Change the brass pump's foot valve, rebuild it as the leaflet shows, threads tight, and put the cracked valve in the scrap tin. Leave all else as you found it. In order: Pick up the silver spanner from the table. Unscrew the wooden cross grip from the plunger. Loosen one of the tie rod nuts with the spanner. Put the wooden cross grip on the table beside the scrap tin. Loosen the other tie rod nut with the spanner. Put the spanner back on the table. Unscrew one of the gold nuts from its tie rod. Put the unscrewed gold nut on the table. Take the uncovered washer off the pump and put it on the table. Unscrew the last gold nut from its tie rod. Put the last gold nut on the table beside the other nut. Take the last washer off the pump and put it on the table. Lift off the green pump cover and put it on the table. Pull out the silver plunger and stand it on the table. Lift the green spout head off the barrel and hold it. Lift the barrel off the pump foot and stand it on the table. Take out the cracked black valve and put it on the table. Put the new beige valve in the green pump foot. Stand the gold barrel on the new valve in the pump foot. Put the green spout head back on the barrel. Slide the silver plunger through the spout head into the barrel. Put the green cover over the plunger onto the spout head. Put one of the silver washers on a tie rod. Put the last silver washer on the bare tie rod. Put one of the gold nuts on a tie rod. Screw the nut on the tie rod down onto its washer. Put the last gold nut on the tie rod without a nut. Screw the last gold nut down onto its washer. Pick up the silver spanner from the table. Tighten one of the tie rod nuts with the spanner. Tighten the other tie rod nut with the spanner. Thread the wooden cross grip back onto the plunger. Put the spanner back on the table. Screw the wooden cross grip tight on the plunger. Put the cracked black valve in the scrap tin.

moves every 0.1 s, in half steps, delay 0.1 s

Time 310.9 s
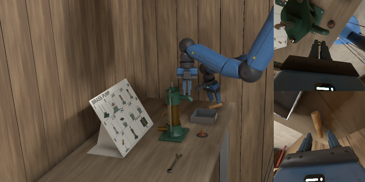C516 R609667744529594519444500583051e651586685 L552621646497600503599503490012e609584591

L472458586500442496500
L468470577499448496500
L466482561497456499500
L471498540497470499500
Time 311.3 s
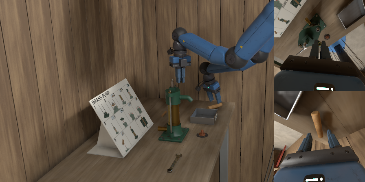C516 R609667744529594519444500583051e651586685 L546612664499600501595500533012e599572606

L481512523500482500500
L490520508
L498520501
L499512498500500500500
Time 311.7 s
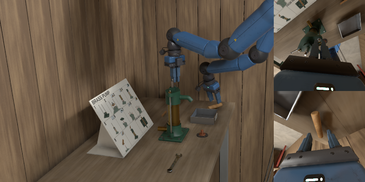C516 R609667744529594519444500583051e651586685 L542613671500600500588500547012e595565611

hold
L500500500
hold
hold
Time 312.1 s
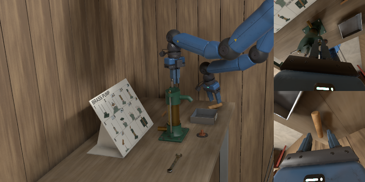C516 R609667744529594519444500583051e651586685 L542615670500600500588500547012e595565611

hold
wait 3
L500504500
L502508499
L502510499
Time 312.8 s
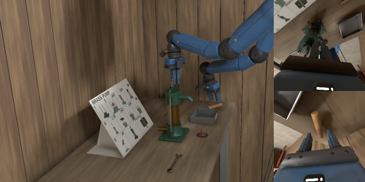C516 R609667744529594519444500583051e651586685 L542616670500600500588500547012e595565611

L502512499
L502512499
L500510500
L500508500
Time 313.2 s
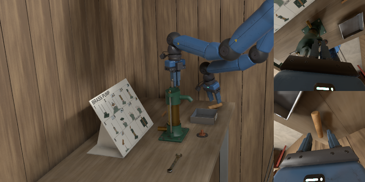C516 R609667744529594519444500583051e651586685 L542619670500600500588500547012e595566611

hold
hold
L500502500
L500502500500506500500
L500502500500546500500
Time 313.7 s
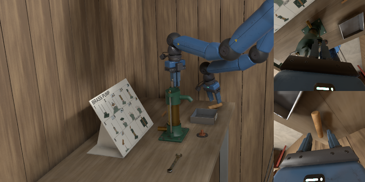C516 R610667744529594519444500583051e651586685 L542619670500600500588500547012e595565611

L500502500500588500500
L500502500502606499500
L500502500500610500500
L500502500500612500500
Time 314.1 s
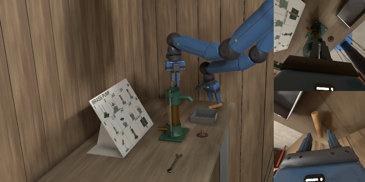C516 R609667744529594519444500583051e651586685 L542619670500600500600500495012e595566611

L501502502500612500500
L501502502500610500500
L501502502500610500500
L503502501499612498500
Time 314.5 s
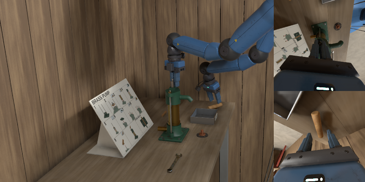C516 R609667744529594519444500583051e651586685 L541619670500600501564501423012e595565611

L503502501499612498500
L503502501500610500500
L503502501500610500500
L504502500500612500500
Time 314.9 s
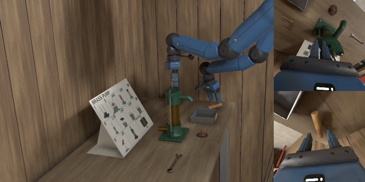C516 R609667744529594519444500583051e651586685 L541619671500600500486500401012e595565611

L504502499500612500500
L504502499498610501500
L504502499498610501500
L504502499499610498500
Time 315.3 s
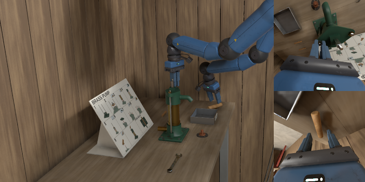C516 R609667744529594519444500583051e651586685 L542619671500600500417500445012e595565611

L504502499499610498500
L503502497500608500500
L503502497500610500500
L501502497498610501500
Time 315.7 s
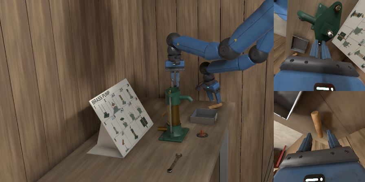C516 R609667744529594519444500583051e651586685 L542619671500600500403500524012e595565611

L501502497498610501500
L501502497500610500500
L501502497500610500500
L501502497500608500500
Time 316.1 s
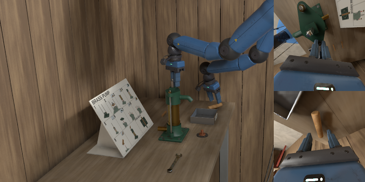C516 R610667744529594519444500583051e651586685 L542619671500600500453500588012e595565611

L499502498500608500500
L499502498500610500500
L499502498500604500510
L499502498500564500500
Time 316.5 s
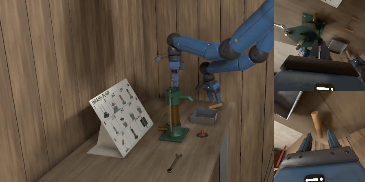C516 R610667744529594519444500583051e651586685 L542619671500600500533500594012e595566611

L500502500500522500500
hold
hold
hold
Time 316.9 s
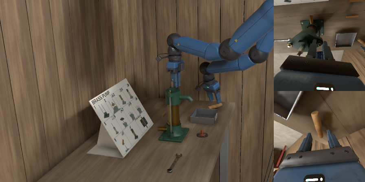C516 R609667744529594519444500583051e651586685 L542620671500600500559500581022e595566611

L500498500500492500500
L500498500500452500500
L500498500500408500500
L499498498500388500500
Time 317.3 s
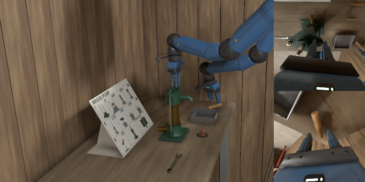C516 R609667744529594519444500583051e651586685 L542620671500600500545500589022e595566611

L499498498500384500500
L500498500500384500500
L500498500500386500500
L500498500500386500500
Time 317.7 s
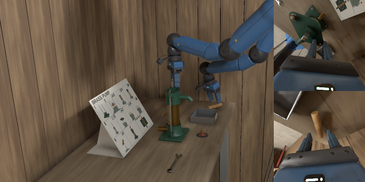C516 R609667744529594519444500583051e651586685 L542619670500600500462500592022e595566611

L500500500500384500500
L500500500500384500500
L502498499500386500500
L502498499500386500500
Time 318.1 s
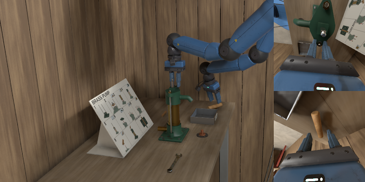C516 R609667744529594519444500583051e651586685 L542619671500600500405500530022e595566611

L500498500499386498500
L500498500499384498500
L500498500500384500500
L500500500500384500500
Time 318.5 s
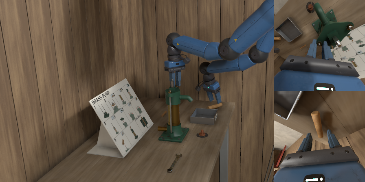C516 R609667744529594519444500583051e651586685 L542619671501600500415500447022e595565611

L500500500500386500500
L500498500500386500500
L500498500500386500500
L500498500500384500500
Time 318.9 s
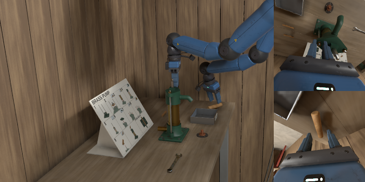C516 R609667744529594519444500583051e651586685 L542619671500600500486500401022e595565611

L500500500500384500500
L500500500500384500500
L502498499500386500500
L502498499500386500500
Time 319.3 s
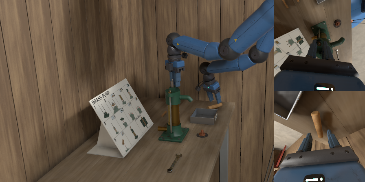C516 R609667744529594519444500583051e651586685 L542619671500600500567500426022e595565611

L500498500500392500488
L500498500500432500500
hold
hold
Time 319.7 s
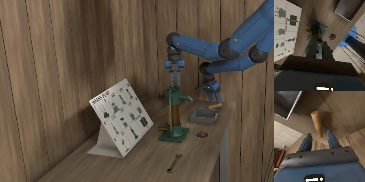C516 R609667744529594519444500583051e651586685 L542619671500600500599500489022e595565611

L500500500
L502500499500500500500
hold
L500500500500500500497
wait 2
L500500500500548500500
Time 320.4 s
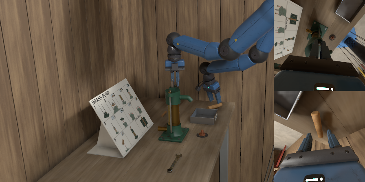C516 R609667744529594519444500583051e651586685 L542619671500600500600500490012e595565611

L502500499500596500500
L502500499500614500500
L502500499500616500500
L502500499500616500500
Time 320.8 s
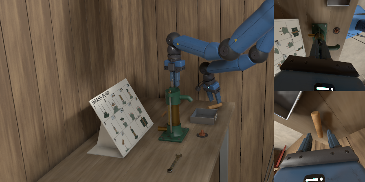C516 R609667744529594519444500583051e651586685 L542619671500600500578500438012e595565611

L502500499500616500500
L502500499500614500500
L502500499500614500500
L501500497500616500500
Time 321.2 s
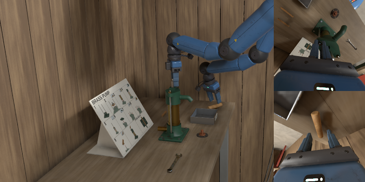C516 R609667744529594519444500583051e651586685 L542619671500600500503500400012e595565611

L501500497500616500500
L501500497500614500500
L501500497498614501500
L501500497498616501500
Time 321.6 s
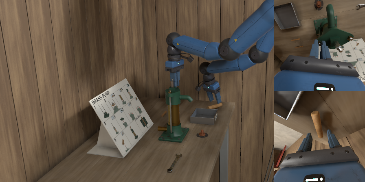C516 R609667744529594519444500583051e651586685 L542619671500600501425500434012e595565611

L501500497499616498500
L501500497499614498500
L501500497500614500500
L501500497501616502500
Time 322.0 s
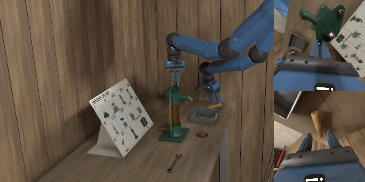C516 R609667744529594519444500583051e651586685 L542619671501600500401501515012e595565611

L501500497500616500500
L501500497498614501500
L501500497498614501500
L499500498500616500500
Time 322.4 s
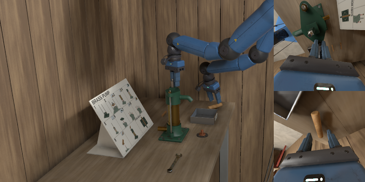C516 R609667744529594519444500583051e651586685 L542619671500600500448500585012e595565611

L499500498500616500500
L499500498500614500500
L499500498500606500509
L499500498500566500500
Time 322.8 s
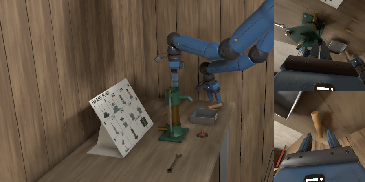C516 R610667744529594519444500583051e651586685 L542619671500600500532500595012e595565611

L499500498500524500500
hold
hold
hold
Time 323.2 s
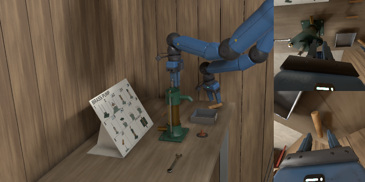C516 R609667744529594519444500583051e651586685 L542619670500600500558500581021e595565611

L501498502500492500500
L501498502500452500500
L502500499500408500500
L502500499500388500500
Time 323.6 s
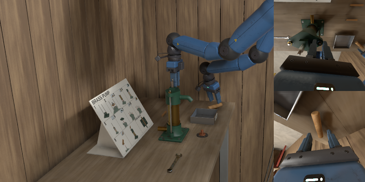C516 R609667744529594519444500583051e651586685 L542619671500600500545500589021e595565611

L500500500500386500500
L500498500500386500500
L500498500500384500500
L500500500500384500500
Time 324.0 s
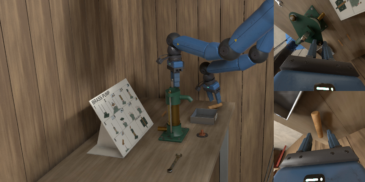C516 R609667744529594519444500583051e651586685 L542619671500600500462500593021e595565611

L500500500500386500500
L502500499500386500500
L502500499500384500500
L502498499500384500500
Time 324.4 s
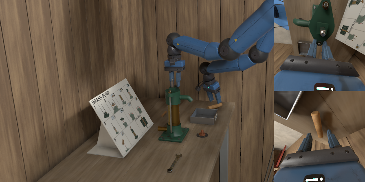C516 R609667744529594519444500583051e651586685 L542619671500600500409500541021e595565611

L500498500500386500500
L500500500499386498500
L500500500499384498500
L499500498500384500500
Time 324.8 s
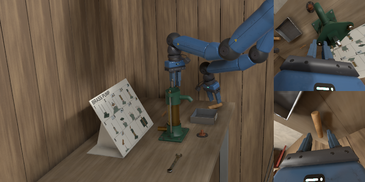C516 R609667744529594519444500583051e651586685 L542619671500600500415500447021e595565611

L499500498500386500500
L502500499500386500500
L502498499500384500500
L500498500500384500500
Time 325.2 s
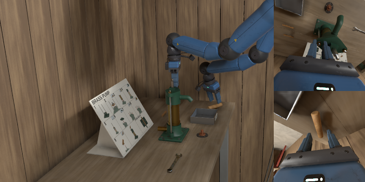C516 R609667744529594519444500583051e651586685 L542619671500600500486500401021e595565611

L500498500500386500500
L500500500500386500500
L500500500500384500500
L500500500500384500500
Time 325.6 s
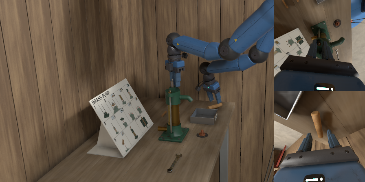C516 R609667744529594519444500583051e651586685 L542619670500600500567500426021e595565611

L500498500501394502488
L502500499500434500500
L502500499500476500500
hold
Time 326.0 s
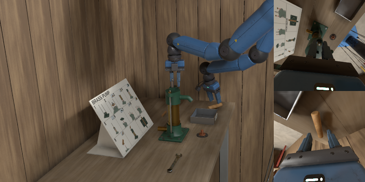C516 R609667744529594519444500583051e651586685 L542619671500600500599500488021e595566611

hold
hold
L500498500500508500500
L500498500500550500500
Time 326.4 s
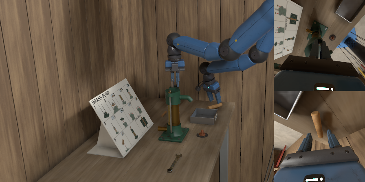C516 R609667744529594519444500583051e651586685 L542619670500600500600500491012e595566611

L500498500500592500500
L502500499500610500500
L502500499500614500500
L502500499500616500500
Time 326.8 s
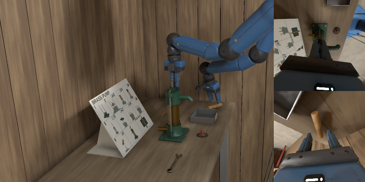C516 R609667744529594519444500583051e651586685 L542619671500600500578500438012e595566611

L502500499500616500500
L504500499500616500500
L504500499500614500500
L504500499497614499500
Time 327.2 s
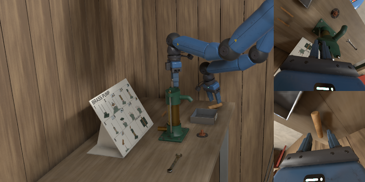C516 R609667744529594519444500583051e651586685 L542619671500600501502501400012e595566611

L503500497497616499500
L503500497500616500500
L503500497500616500500
L503500497500616500500
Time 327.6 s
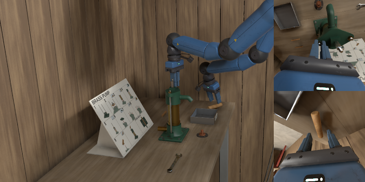C516 R609667745529594519444500583051e651586685 L542619671500600500425500434012e595565611

L503500497497614499500
L500500496498614501500
L500500496500616500500
L500500496500614500500
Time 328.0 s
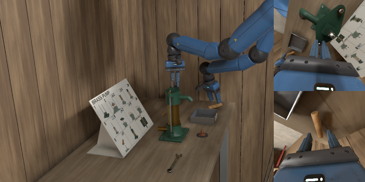C516 R609667744529594519444500583051e651586685 L542619671500600500400500504012e595565611

L500500496498614501500
L500500496498616501500
L499500496498616501500
L499500496500614500500
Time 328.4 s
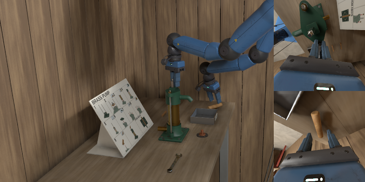C516 R610667744529594519444500583051e651586685 L542619671500600500448500585012e595565611

L499500496500614500500
L499500498500614500500
L499500498500608500509
L499500498500568500500
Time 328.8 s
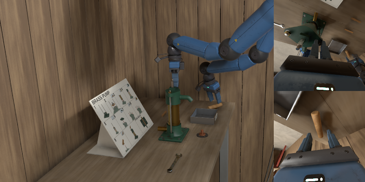C516 R610667744529594519444500583051e651586685 L542619671500600500532500595012e595565611

hold
hold
hold
L500498500501500502500
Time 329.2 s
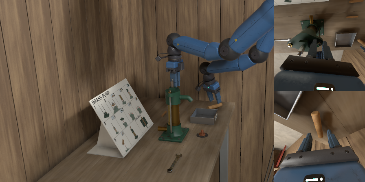C516 R609667744529594519444500583051e651586685 L542619670500600500558500581021e595565611

L500498500
L500500500500500500500
hold
L500498500
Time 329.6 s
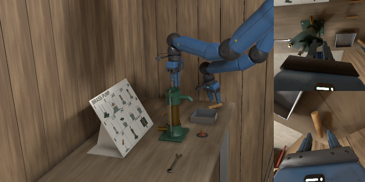C516 R609667744529594519444500583051e651586685 L542619670500600500558500581021e595566611

hold
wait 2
L502500499500452500500
L502500499500404500500
L500500500500386500500
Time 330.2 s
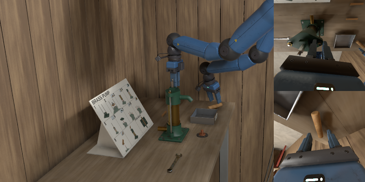C516 R609667744529594519444500583051e651586685 L542619670500600500546500589021e595566611

L500498500500384500500
L500498500500384500500
L500500500500386500500
L500500500500386500500
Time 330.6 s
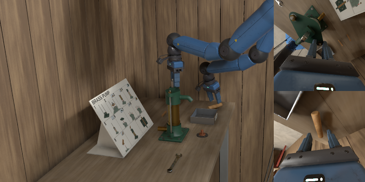C516 R609667744529594519444500583051e651586685 L542619671500600500462500592021e595565611

L502498499500384500500
L502498499500384500500
L500500500500386500500
L500500500500386500500
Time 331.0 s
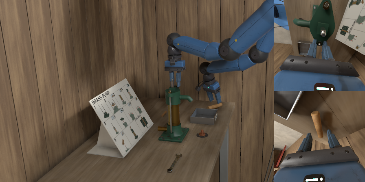C516 R609667744529594519444500583051e651586685 L542619671500600500405500530021e595565611

L500500500500384500500
L500500500500384500500
L500500500500386500500
L502498499502386499500
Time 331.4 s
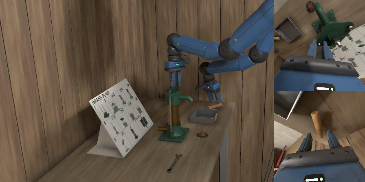C516 R609667744529594519444500583051e651586685 L542619671500600500416500446021e595565611

L502498499502384499500
L499500498500384500500
L500500500500386500500
L500500500500386500500
